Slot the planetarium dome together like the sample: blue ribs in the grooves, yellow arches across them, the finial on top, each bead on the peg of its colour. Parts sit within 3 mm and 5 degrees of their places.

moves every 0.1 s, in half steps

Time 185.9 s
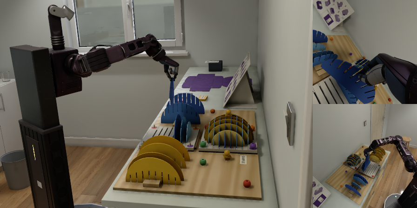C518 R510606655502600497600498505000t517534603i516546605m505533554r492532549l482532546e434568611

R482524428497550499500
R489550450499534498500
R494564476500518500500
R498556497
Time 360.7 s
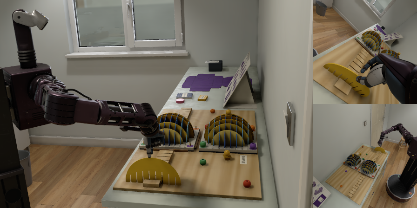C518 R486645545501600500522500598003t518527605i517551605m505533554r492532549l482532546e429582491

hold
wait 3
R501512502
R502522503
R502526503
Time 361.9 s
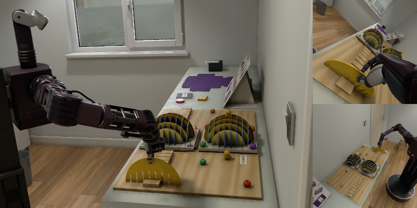C518 R487651545501600500522500598003t518527605i517551605m505533554r492532549l482532546e431583492

hold
Ri500494499
hold
Rt499505500i500497499
Rt499506500i500495499
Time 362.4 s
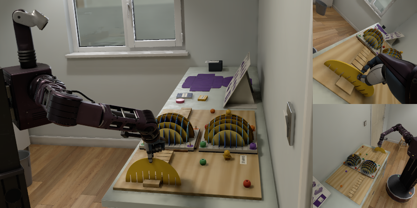C518 R487651545501600500522500598000t518532605i518545605m505533554r492532549l482532546e430583492

Rt498508499i500494498
Rt498508498i499492497
Rt499508496i499491496
Rt500508495i499490495
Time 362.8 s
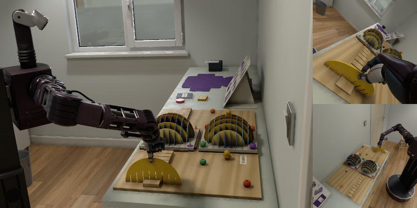C518 R487651545501600500522500598000t517534605i518545605m505533554r492532549l482532546e430583492

hold
hold
R499482503
R499460503
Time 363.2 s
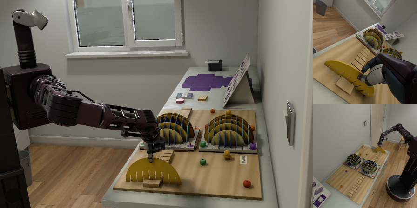C518 R487650545500600500522500598000t517532604i518543604m505533554r492532549l482532546e430583492

R499426506504500499500
R501402516509500499500
R508406552
R516428587504500499500
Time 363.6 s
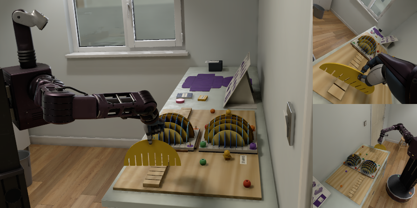C518 R487632550501600504522496597000t517532604i518543604m505533554r492532549l482532546e429581491

R523446612
R524456621
R521458624
R521460620
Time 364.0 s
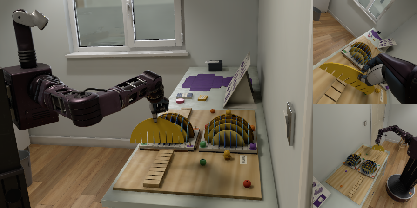C518 R493622574501600505522495597000t517532604i518543604m505533554r492532549l482532546e445587501

R521460620
R521460620
R519460621e574508600
R519460621e563494600
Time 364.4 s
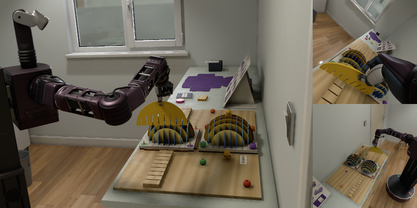C518 R498613599501600505522495597000t517532604i518543604m505533554r492532549l482532546e464592520

R519458621e555478607
R519462621
R520476618
R519496609
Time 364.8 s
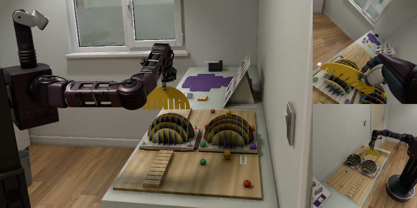C518 R503606625501600505522495597000t517532604i518543604m505533554r492532549l482532546e474588544

R511530576
R505558537e503506515
R501556509
R497538499
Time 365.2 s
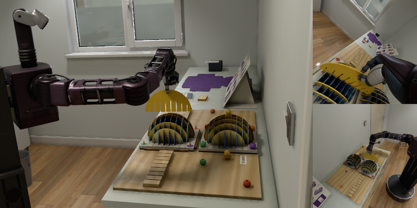C518 R505614636501600505522495597000t517532604i518543604m505533554r492532549l482532546e475589552

R496520501
hold
hold
hold
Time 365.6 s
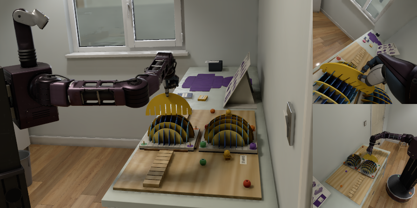C518 R505617636501600505522495597000t517532604i518543604m505533554r492532549l482532546e475590552

hold
hold
hold
hold
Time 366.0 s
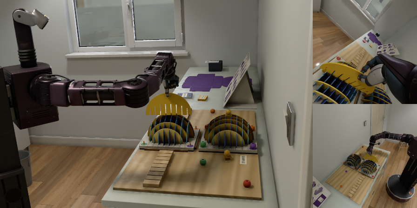C518 R505617636501600505522495597000t517532604i518543604m505533554r492532549l482532546e475590552

R497498499
R496498498
hold
hold
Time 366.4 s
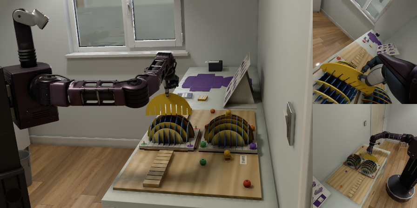C518 R505617636501600505522495597000t517532604i518543604m505533554r492532549l482532546e475590551

hold
hold
hold
hold
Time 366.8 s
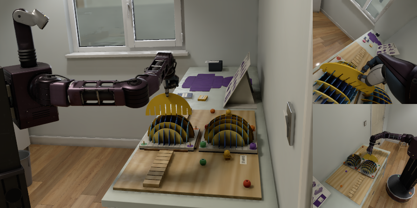C518 R505617636501600505522495597000t517532604i518543604m505533554r492532549l482532546e475590551

R497498502498504501500
R497498502498508501500
R497498502497510499500
R496498501497512499500
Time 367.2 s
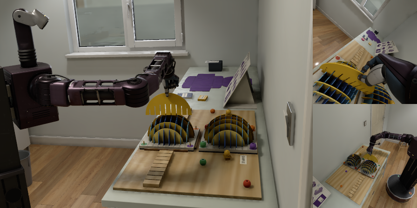C518 R505617636501600504528496596000t517532604i518543604m505533554r492532549l482532546e475590552

R496498501497512499500
R497498502497510499500
hold
R496498501498502501500
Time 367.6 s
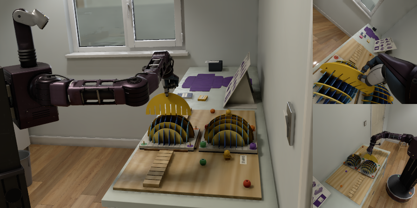C518 R505617636501600502533498594000t517532604i518543604m505533554r492532549l482532546e475589552

R497498499
hold
hold
hold
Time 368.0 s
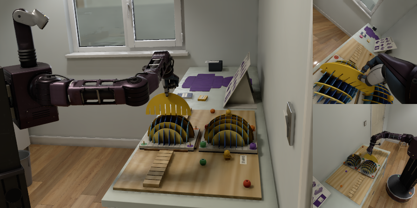C518 R505617636501600502534498594000t517532604i518543604m505533554r492532549l482532546e475589552

hold
R496508501502500499500
R496518501
R498518501
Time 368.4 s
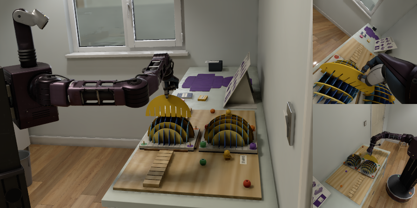C518 R505620636501600502534497594000t517532604i518543604m505533554r492532549l482532546e475590552

R498514501
R496512501
R496512501
hold
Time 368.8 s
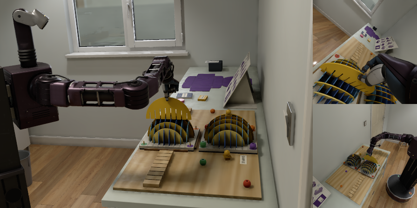C518 R505622636501600502534497594000t517532604i518543604m505533554r492532549l482532546e475592551

hold
hold
R496516501
R496534501499500498500
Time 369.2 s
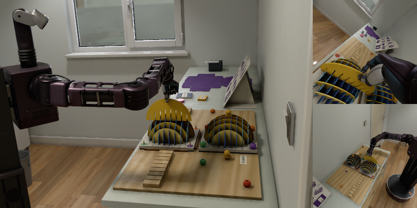C518 R505625636501600502534497594000t517532604i518543604m505533554r492532549l482532546e475593551

R497548499
R496556501
R496558501e497520492
R496556501503500498500
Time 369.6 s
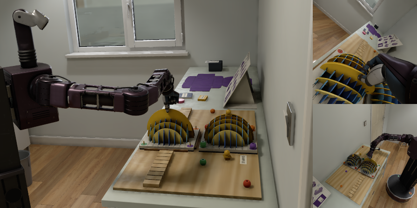C518 R505637636502600502534497594000t517532604i518543604m505533554r492532549l482532546e475597551

R496544498520500494500
R497532495535500491500
R497524492539500491500
R497520495536500493500
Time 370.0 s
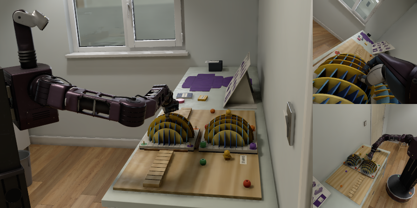C518 R505644636507596525533474591000t517533604i518544604m505533554r492532549l482532546e472605542

R496518498523500495500
R497516499512500497500
R498510501
hold
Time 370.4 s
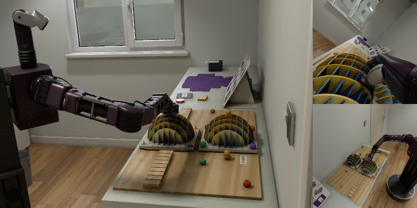C518 R505647636509594533532465588000t517533604i518544604m505533554r492532549l482532546e470608539

hold
Rt502502501i499499500
Rt504499501i499503500
Rt506498500i500507500
Rt507499499i500508500
Rt506499498i501505500
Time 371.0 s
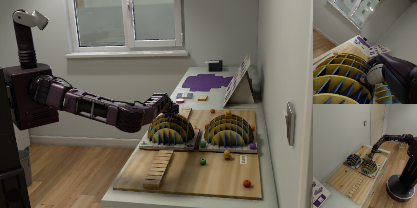C518 R505646635509594533532466588000t522531604i518550605m505533554r492532549l482532546e470608539

Rt502500497i501499500
R496500501t498501497i501495500
Rt495502497i500494499
Rt492503499i500497499
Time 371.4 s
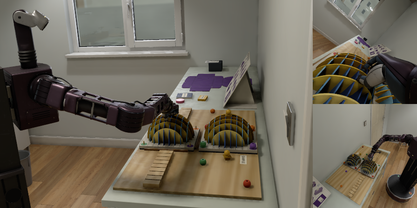C518 R505647636509594533532466588000t521531601i519548605m505533554r492532549l482532546e470608539

Rt494502502i500499500
Rt499500502
Rt504499503
Rt507498503
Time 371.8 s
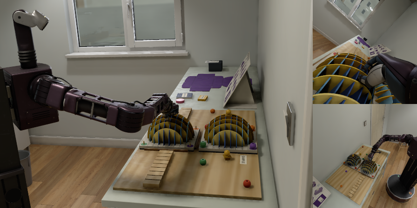C518 R505647635509594533532466588000t517532603i519547605m505533554r492532549l482532546e470608539

Rt506499502
R498496501t501500500
R498480501t498501498
R498460501t496503496
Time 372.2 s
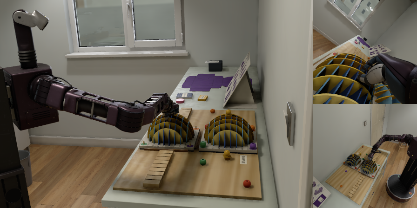C518 R505645635509594533532466588000t521530605i519547605m505533554r492532549l482532546e470608538

R503428493498504501500t496502496
R513406480497510502500
R534416449494522506500t499498501i499501500
R556444421491534508500t500497503
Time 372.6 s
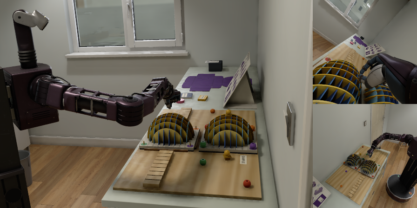C518 R509629630510595530540468586000t517532601i519547605m505533554r492532549l482532546e470601535

R568470406489542509500t501497503i499502501e488468460
R571484404488544510500e487474465
R563490414489540509500e490480473
R550494430491532508500
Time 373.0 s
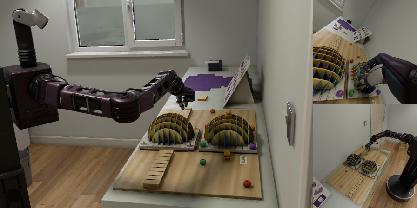C518 R523625610510597520566479572000t518529604i518549605m505533554r492532549l482532546e468595528

R535496451493522504500t500500501
R520496472497514502500
R508498487
hold
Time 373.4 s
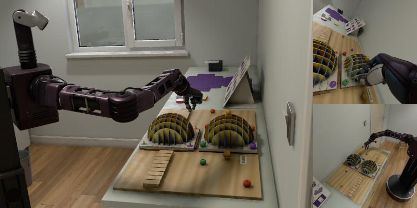C518 R529624602509598516575483564000t518529605i518549606m505533554r492532549l482532546e467594527

hold
hold
Rt494488499i500508500m500500508
Rm500501509
Ri500508499m500501509
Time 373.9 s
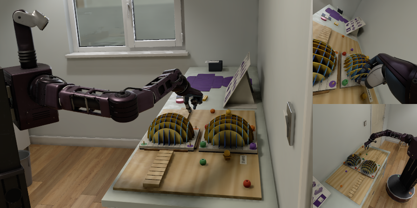C518 R529624602509598516575482564010t514522605i518554605m505533560r492532549l482532546e467594527

Ri500506500m500503510
Rt500499500m500503510
Rm500504510
Ri500501500m500506510
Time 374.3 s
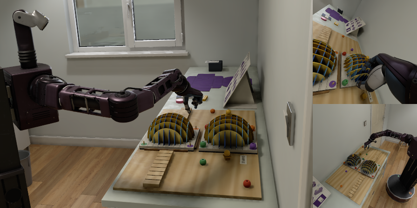C518 R529624602509598516575482564018t512518604i518560605m505537572r492532549l482532546e467594527

Rm500507509
Rm499507509
Rm500508509
Rm500506507
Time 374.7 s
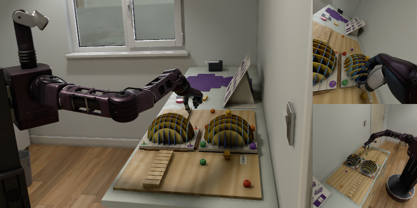C518 R529624602509598516575482564023t513518604i518561605m504545583r492532549l482532546e467594527

Rm500505506
Rm500503505 B501500501
Rm500502505 B504497511
Rm500502505 B510493526
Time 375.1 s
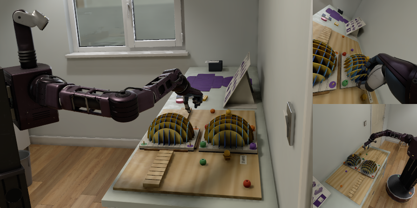C518 R529624604509598516574482565025t513518604i518561605m504550591r492532549l482532546e469594528

R501500502498500501500m500502504 B514490536
Rm499503504 B513491532
R501502504m499503504 B507495517
Rm500503504
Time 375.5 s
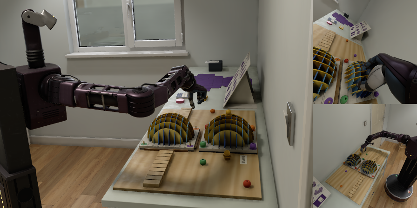C518 R534625618507598516569484571027t513518604i518561605m504553596r492532549l482532546e479594537

Rm500503504
Rm500503504
Rm500503504
Rm500503504
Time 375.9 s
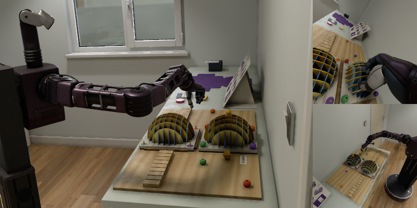C518 R532624617508598516569483571029t513518604i518561605m504557602r492532549l482532546e479594537

Rm500504503
Rm500503502
hold
hold
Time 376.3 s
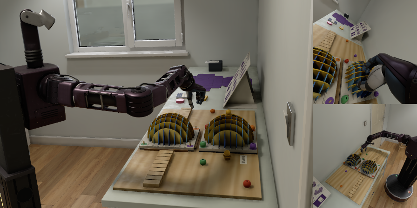C518 R533624618507598516569483571031t513518604i518561605m504561605r492532549l482532546e479594537

hold
R510506489498506501500
R523516473497514502500
R543530448493524504500
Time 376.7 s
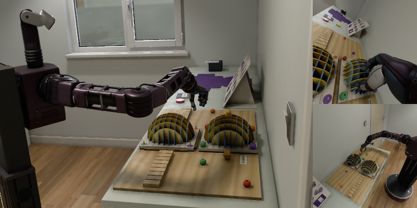C518 R536627614507599514574485566031t513518604i518561605m504561605r492532549l482532546e479594537

R560542430490534507500
R570548421489538509500
R572552417488540510500
R570562421488538508500
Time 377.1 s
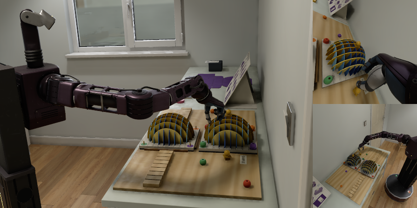C518 R551638596502600505590496544031t513518604i518561605m504561605r492532549l482532546e479596538

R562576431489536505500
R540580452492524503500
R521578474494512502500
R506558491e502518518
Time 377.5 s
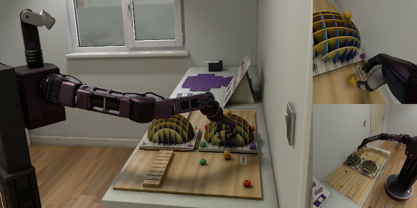C518 R559655586500600500595500530031t513518604i518561605m504561605r492532549l482532546e480602543

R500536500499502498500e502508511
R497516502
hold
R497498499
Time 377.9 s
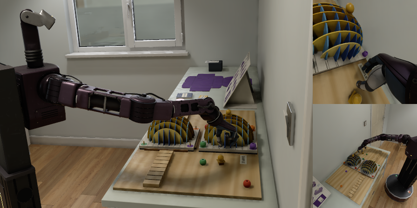C518 R559658587500600500595500530031t513518604i518561605m504561605r492532549l482532546e480603545

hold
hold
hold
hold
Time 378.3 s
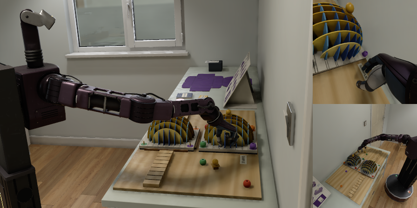C518 R560658586500600500596500530031t513518604i518561605m504561605r492532549l482532546e480603545

R490486492
R481472479
R467454460
R456452447501500502500
